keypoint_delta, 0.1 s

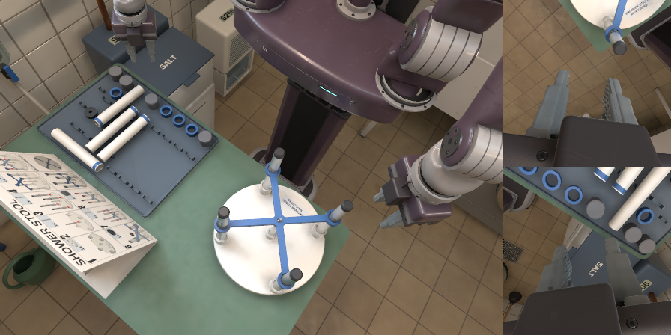R -212 702 636, 1 100 0, -99 1 -13, 37. L 292 532 177, 0 100 0, -10 0 100, 36. Base. Camera 968, 9 90 42, 99 -10 0

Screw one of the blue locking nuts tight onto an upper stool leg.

R498501501501499499501499499 L498500501501499499501499499 B493555499
